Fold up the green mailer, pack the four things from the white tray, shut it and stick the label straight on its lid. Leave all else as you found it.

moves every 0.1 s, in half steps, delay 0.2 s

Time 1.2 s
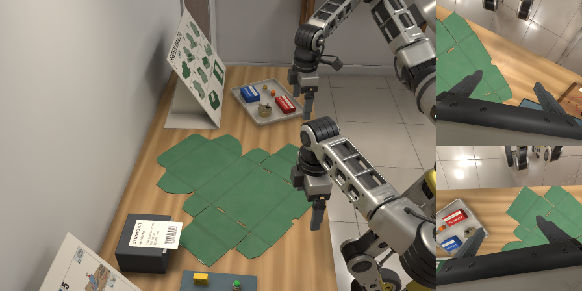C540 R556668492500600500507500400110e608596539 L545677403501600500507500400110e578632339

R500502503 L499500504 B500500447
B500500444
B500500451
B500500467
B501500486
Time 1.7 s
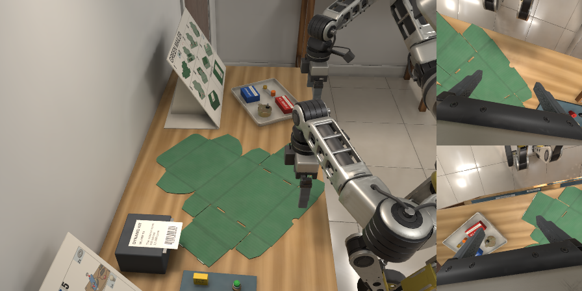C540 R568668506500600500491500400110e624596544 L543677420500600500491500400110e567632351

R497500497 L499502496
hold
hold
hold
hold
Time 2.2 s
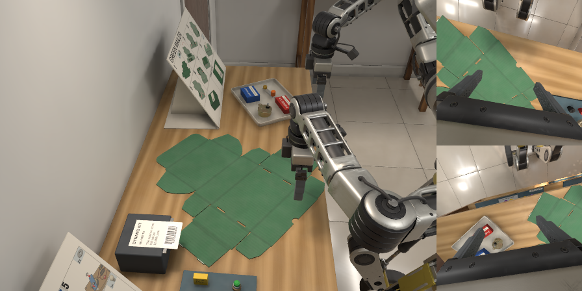C540 R570668509500600500487500401110e631596545 L543677424500600500487500401110e562632355

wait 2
R500498506499506501500
R500494514500512503500
R498492524500522506500
R498490532498530507500
R499488540497538508500
R501488547496544510500
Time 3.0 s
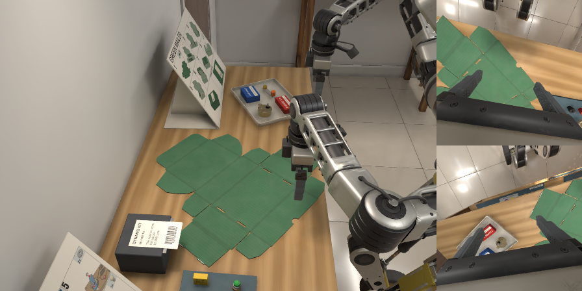C540 R570667513497600500476499403110e635597547 L542677424500600500487500401110e562632355

R502490551493552510500
R505492554490558510500e548542529
R505494554488562511500
R503500552484564512500
R503506547481568510500
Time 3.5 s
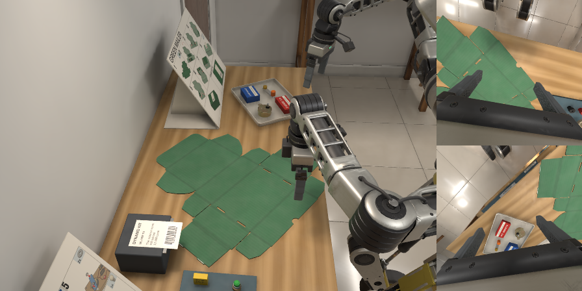C540 R571664526487599496436489424110e647606554 L542677424500600500487500401110e562632355

R501512541476568507500e532572525
R497518531473568507500e524584525
R491524520470568504500e514584520
R483526508470566501500e498580516
R475528494469562499500e486584514
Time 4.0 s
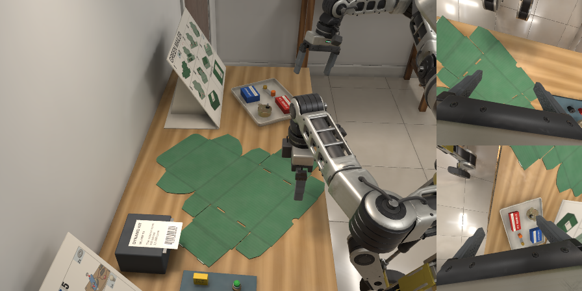C540 R571667536474596487406472480110e655625560 L542677424500600500487500401110e562632355

R466526480468558498500e472582508
R458524468468552495500e457576505
R453518457469548494500e445568498
R446510444473544492500e432558493
R446504435475540491500e428546489
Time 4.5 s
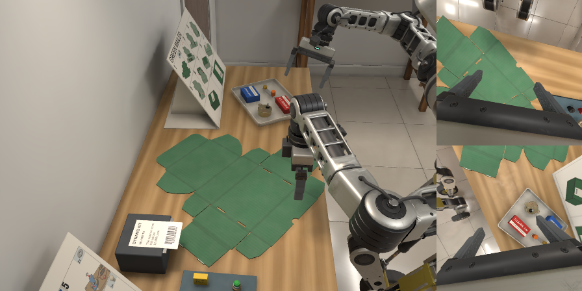C540 R564673533467592477409476534110e649643562 L542677424500600500487500401110e562632355

R445496431478536491500e424534484
R448490428483534491500e420522480
R449484427487530493500e420510477
R453478426490526496500e424500476
R460474430493524496500e427492473
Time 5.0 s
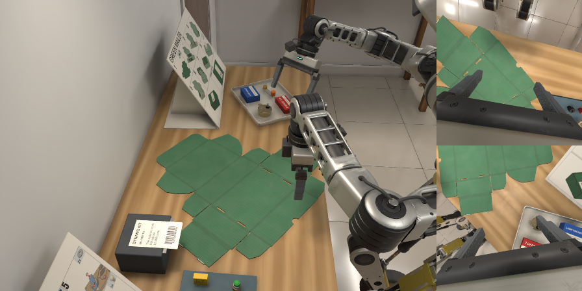C540 R548673514465588470428495569110e625654557 L542677424500600500487500401110e562632355

R466474436496522496500e437488475
R470474443497520497500e442482475
R476476449499518499500e454482478
R480478456500516500500e461482479
R484480463501512501500e465482481
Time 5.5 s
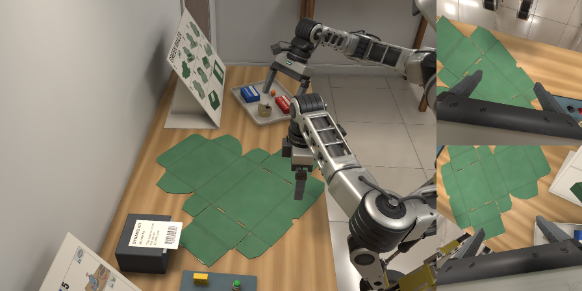C540 R538667497462589473444501583110e608651550 L543678424500600500487500401110e562632355

R489484472501508501500e475486485
R492488480500506503500e486490491
R495494489499504501500
R499500496
hold
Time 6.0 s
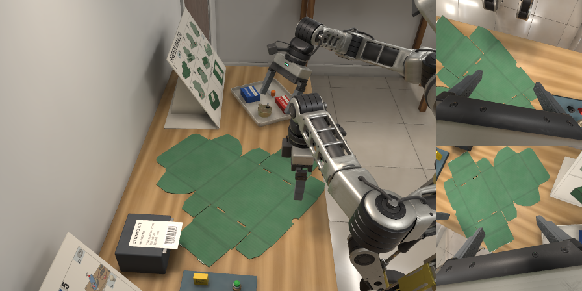C540 R535662489459588477451500587110e603648547 L542677424500600500487500401110e562632355

hold
R500512500500500500460 L487498498506486500495
R500524500500500500460 L473496498511468497487
R501530499501500499460 L459494498517454498500
R500526500503500500460 L452494499520446498491
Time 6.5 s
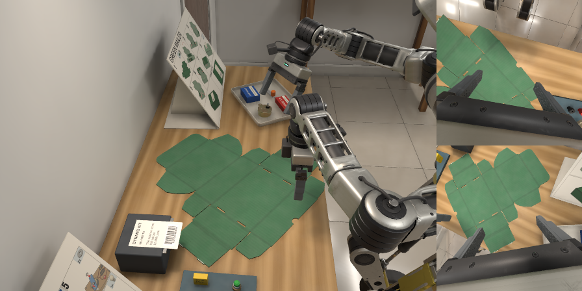C540 R535664489459588477452500588086e603649547 L541677424500600503494503400097e562633354

R500516500501500501460 L446494496521440496500
R500506500500500500467 L446494496521440496492
L448492498521440499500
L449492496521440499492
L449494496523440498500
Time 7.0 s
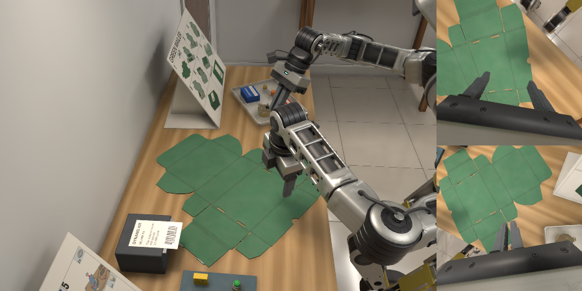C540 R535668489459589478452499588000e604650547 L528676423498598521544520412080e564635350

L446494496523442498491
L446494496521442496500
L448492498521440496492
L448492498520440498500
L448494495521440499492
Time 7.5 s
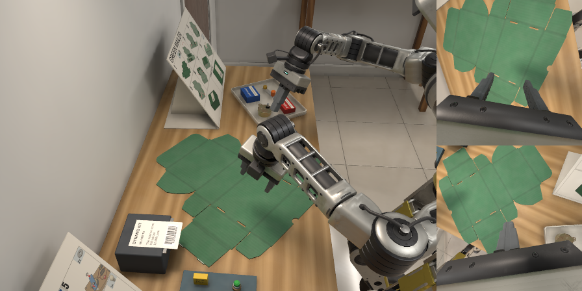C540 R535668489459589478452499588000e604650547 L515674422486593534580531449063e565637347

L449494496523440498500
L449494496523440498491
L448492498521440496500
L448494498521440496492e497496508
L448494498523440498500e493492515
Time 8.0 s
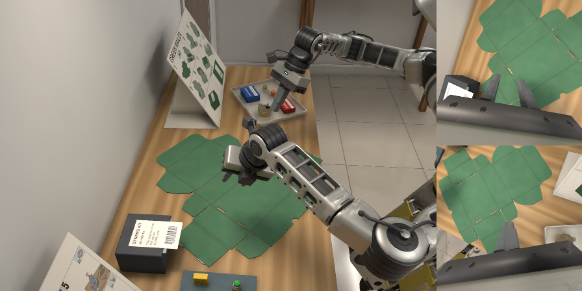C540 R535668489459589478452499588000e603650547 L500672421466586539594532511038e565639347

Re501500501 L448492498521440499492
L448492498520440498500
L448490498521440496491
L449496496521440496500
L446494496523440498494
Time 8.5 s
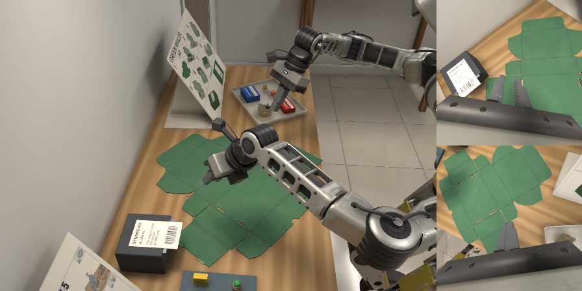C540 R535668489459588478452499588000e603650547 L487670420450580532577524559022e563637351

L446492496521440499500
L449492496520442498495
L456494498517450498500
L468496498516460499500
L482498498508478500500
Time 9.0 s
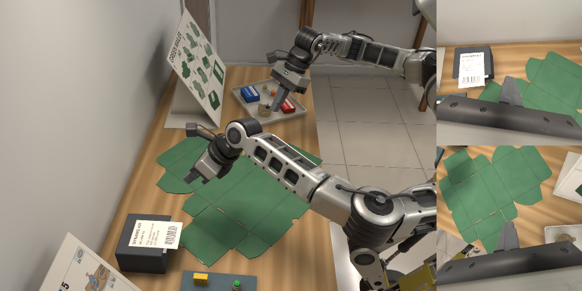C540 R535668489459589478452499588000e604650547 L472668419438577515530505595000e559636365

L496498499503492500500
L500498500
hold
hold
L500502500
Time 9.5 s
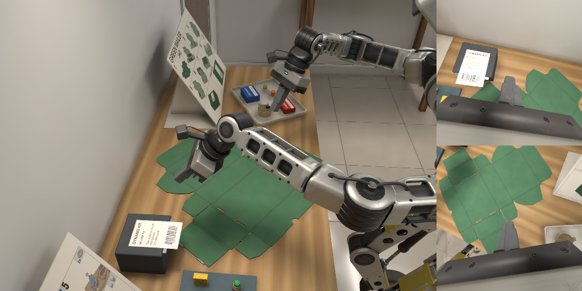C540 R535668489459589478452499588000e604650547 L469668419437577510516500599000e559635368

R501508501e501508501 L500510500e500514500
R501524501e501524501 L500524500e500528500
R500540500e501538501 L500540500e500540500
R499550499e501546501 L500550500e500546500
R500554500e503550500 L500554500e501550499
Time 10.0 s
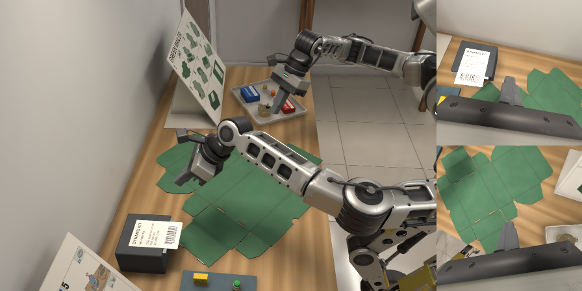C540 R535673489459589478452500588000e604654547 L469673419437577510516500599000e559640368

R500546500e503544500 L500546500e501542499
R500534500e501534501 L500534500e500534500
R500536500e500536500 L500534500e500536500
R500536500e500536500 L500534500e500536500
R500532500e500534500 L501532501e500534500
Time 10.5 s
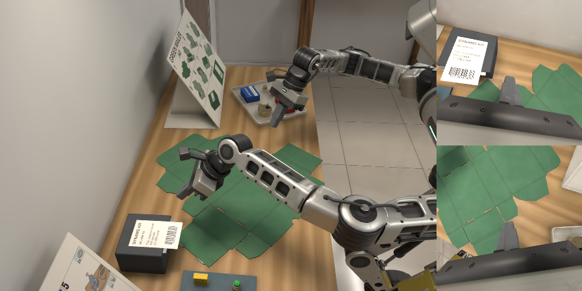C540 R535685489459588478452499588000e604665547 L469685419437577510516500599000e559652368

R500530500e500532500 L500532500e503532500
R500532500e500534500 L500532500e501532501
R500524500e497532500 L500524500e501530501
R500510500
hold
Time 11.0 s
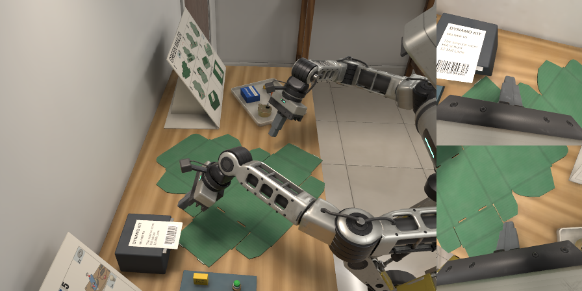C540 R535693489459589478452500588000e604674547 L469693419437577510516500599000e559660368

hold
hold
hold
R501542501499502501500 L497542503
R501576501 L496576504500502500500
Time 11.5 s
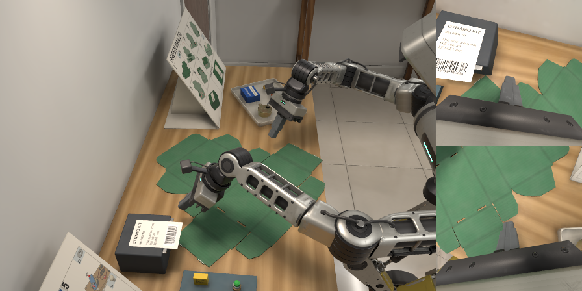C540 R535693489459589478452499588000e604675547 L469693419437577510516500599000e559661368

R501572501499502499500 L499574501
R504540499500500500500 L503540494500502500500
R507516499500494500500 L520516483500506500500
R508508500500488500500 L539508474499514499500
R506508506500482497500 L552508464499520496500
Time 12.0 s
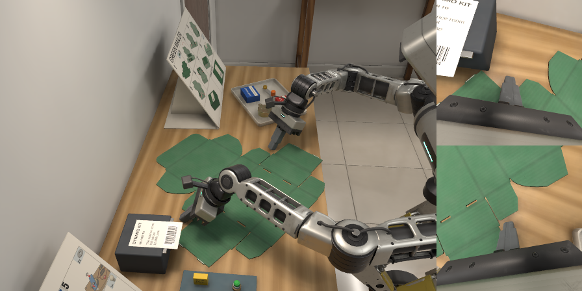C540 R535705489458588477452500588000e608680549 L470705419436576512519500598000e559667365

R504508513501478496500 L559508463497524494500
R498508518501478496500 L561508466497526494500
R494508523501478499500 L561510469497528494500
R490508521501478499500 L563510470499528493500
R490508518503478500500 L563508473497526494500
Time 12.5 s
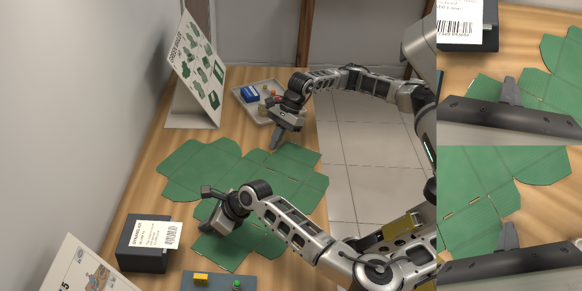C540 R535705491464588469436501577000e609680550 L484705410442578525539501592000e566668345

R488508517503478500500 L566508473496526493500
R488508514501478499500 L563508476496528493500
R487508512503478500500 L564508477496528493500
R489508508503478500500 L563508479496528493500
R489508505503482500500 L551508484497522494500
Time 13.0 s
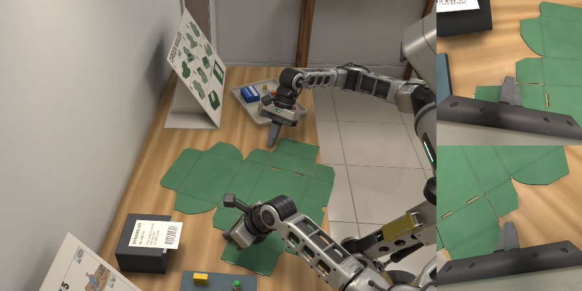C540 R534706493471588462421501562000e608680549 L500705404451579536560501580000e575669331

R490506504501488501500 L537506489499518496500
R489490503501494501500 L518492496499520496500
R492474497503496500510 L504476504499524496500
R522468468509492497500 L515472527503536500500
R556474437516488493517 L541480549507548502500
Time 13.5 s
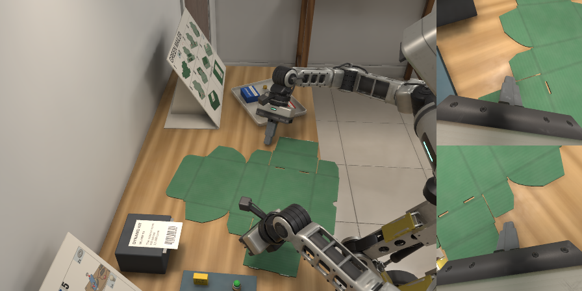C540 R532703494475588460415500553003e605679548 L508703402461581544575500567000e579669326

R572480422519486490500 L555488560510552502500
R572484419519484490510 L557490562510552502500
R574484421519484490500 L557490562510554502500e487504515
R574484421519484490510 L555490560511554500500e483508522
R571486421520484492500e450462454 L555490560511552500500
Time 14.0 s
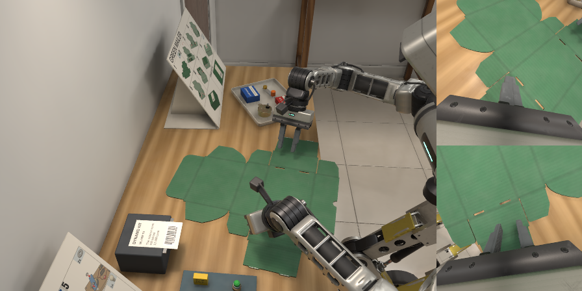C540 R547698477485595471410499543030e599676544 L519699415482577562595498531000e577671328

R567490422521486496500e449452447 L557492559511554500500
R554496435522490512500e458448454 L557490559510554502500
R542502446522494529504e470440460 L554490559510552502500
R535504453522498540500e471438456 L547492552510544502500
R532506453520498541500e470432437 L537494539507534502500
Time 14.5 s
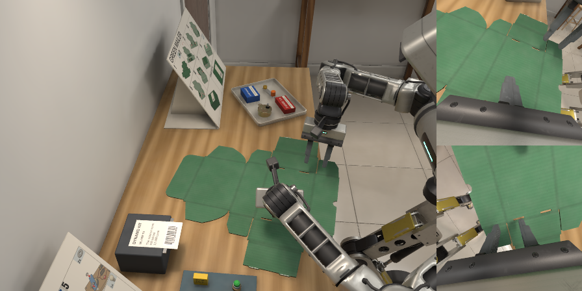C540 R565696456482598491406485531044e586662530 L535696433518569570597498477000e569674339

R529506452522496540500e468432420 L519496520504518501500
R528508454522496540504e472424405
R523506461519498534500e483424405 L500500500
R519506471514498526500e496436415
R510504485508500514500e500462450
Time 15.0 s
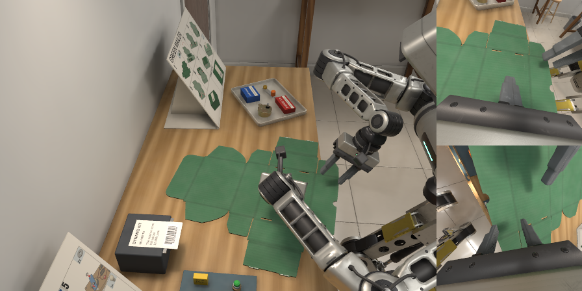C540 R572697444447585508418447522048e579643508 L540695438528567569593500462000e567675344

R504502496501500504500
R500500500
hold
R499504496 L500504497500502500500
R498528480500506500500e496492465 L500528486500506500500
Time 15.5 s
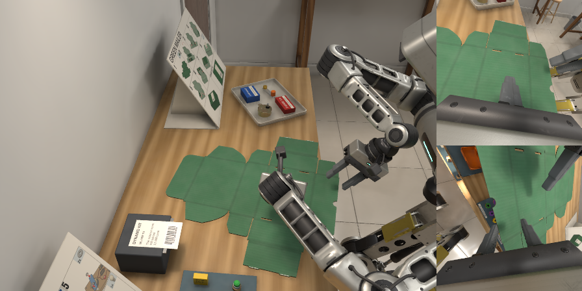C540 R574698443442581511422441520048e579638502 L540695438528567569593500462000e567675344

R495554466500510500500e493494438 L499550476500510500500
R491554473500508500500e491510450 L499548479
R487540493 L499532493500504500500
R477520508500500500500 L500520500
R469504511 L500518500
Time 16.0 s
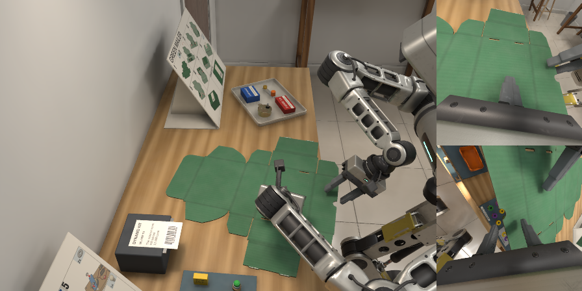C540 R572707437443581514423441524048e577639493 L540704434531567567591500458000e568679343

R473490507500500497500
R483478505499498496500
R487468501492494497500 L501518499
R484462501482490498500
R479460501475488491500e515514582
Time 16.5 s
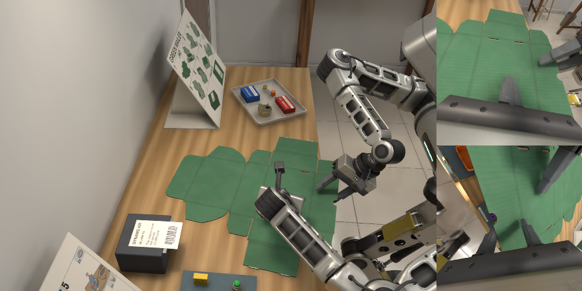C540 R567705439444582511421444524049e578639499 L540704434531566568590501457000e568680343

R473464501471488484500e518530591
R467470501467488477500
R463474502464490471500 L501518499496500499500
R460480505461492465500
R460488505461494462500
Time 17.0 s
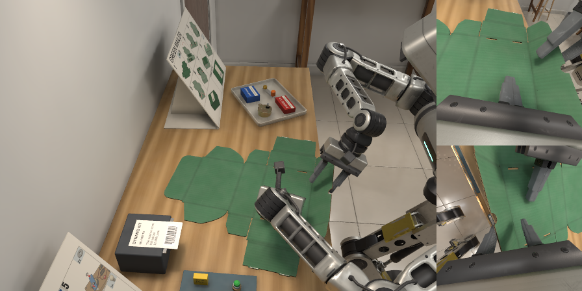C540 R561697439460590483410465528049e583646521 L540704434532566568590501457000e569680343

R463496505464496465500 L500518500
R472500502468498470485
R492502500481500483500
R509502497492502494465
R517502495
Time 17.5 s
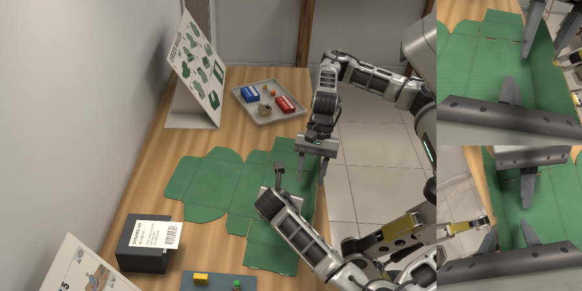C540 R555695440486589456404500529034e587658531 L540704434532566568590501457000e568680343

R514502495500500500488
hold
R506500497
hold
hold
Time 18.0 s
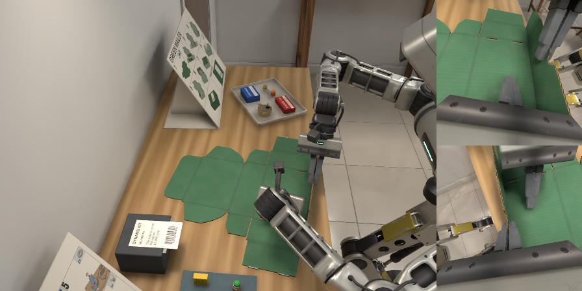C540 R557696439485588455404499529003e587658532 L540704434532566568590501457000e568680343

hold
L497502500496498499500
R504500501 L487486504496496499500
R501500516500490497500 L459476515497486500500
R498502532500480497500 L430476523499478501500
R496502540500478497500 L416486522499476501500
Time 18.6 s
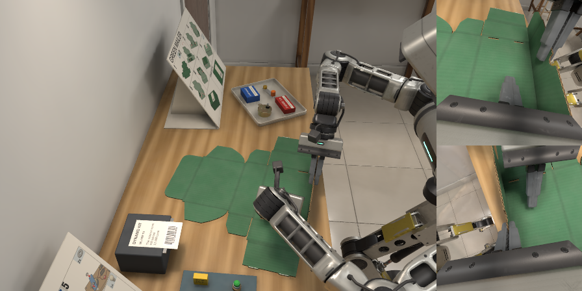C540 R558695439486588455404499529003e588658533 L538702435531567568591499459000e567678345

R498502535500480497500 L412496521500478500500
R501502521500486500500 L413510517500486500500
L422524511
L453530506
R500498500500500497500 L483532502
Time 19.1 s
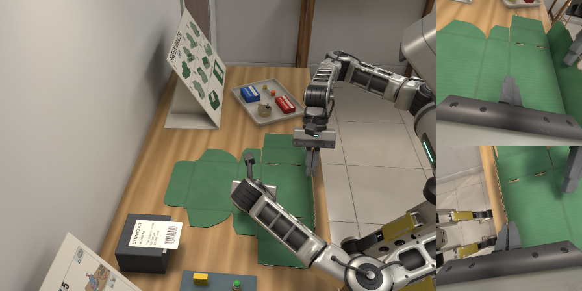C540 R557696447494588453401499513003e591661537 L516701440519567572597499475000e561675359

R494478500499500490500
R489456500498500483500 L500518497
R479440501498500477500
R470430504498502474500
R457428505498500474500 L501518499
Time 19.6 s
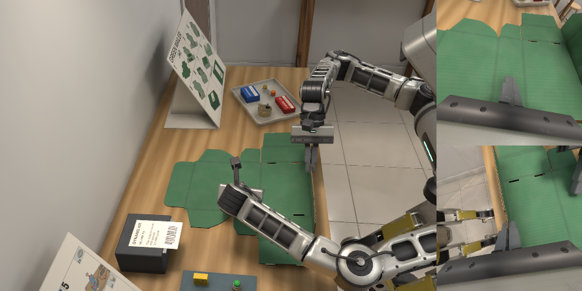C540 R556689448501588452401508512003e589658534 L512704441518566573597500475000e561676361

R450434506498500474500
R448442506498502477500
R448454506498502480500
R465472504
R484490501499502496500
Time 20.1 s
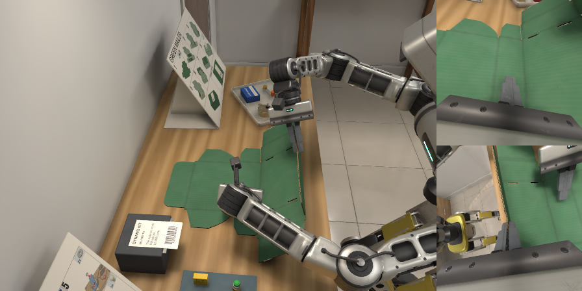C540 R544672449521584450406531512003e581652521 L512704441518566573597500475000e561676361

hold
hold
R524524496501500510500e516506534 L498492483501496499500
R550548494502500523500e530512560 L492464469504490499500
R562572493504500530500 L487436457509486495500
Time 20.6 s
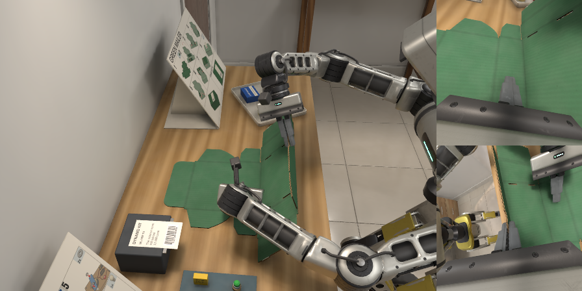C540 R542670449523583450407534512003e582651521 L512704440518566573597500476000e561676359

R560584493504500530500 L484428452512482489510
R544594494502500520500 L483440453515478480500
R526592498 L484456457516474471510
R501562501496500473500 L484466460518472464500
R483528502493500440500 L482468459518472464508
